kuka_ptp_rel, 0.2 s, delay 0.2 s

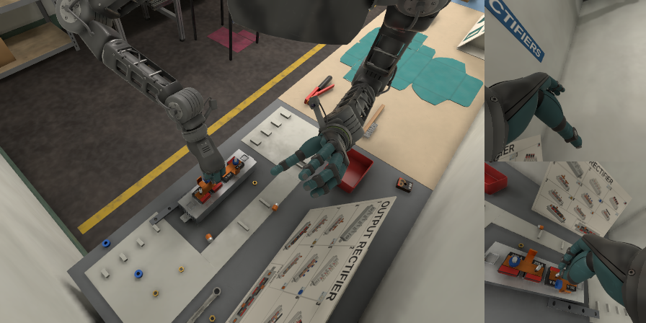R joints 39 59 -85 128 28 -46 28, 331 -115 102, -1 -6 -100, 60 80 -6, 0, tips 16 43 122, 24 54 124, 5 53 122, -10 43 56. L joints -25 3 -15 134 35 0 4, 460 93 395, 77 -61 -15, -50 -44 -75, 96, tips 15 12 123, 21 -106 124, 4 -106 125, -13 -107 122. Torso joints 487. Base. Camera 745 87 805, -56 -16 -81, -30 95 3

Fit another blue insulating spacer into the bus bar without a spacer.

R: PTP_REL {A1 -0.07, A2 -0.12, A3 -0.02, A4 -0.14, A5 -0.12, A6 0.06, A7 0.03}
R: SET_thumb({thumb_x 0.0, thumb_y -1.8, thumb_z 1.3})
R: SET_index({index_x 0.4, index_y -1.2, index_z 1.4})
R: SET_middle({middle_x 1.0, middle_y -0.5, middle_z 1.7})
R: SET_ring({ring_x 0.0, ring_y -1.5, ring_z 5.0})
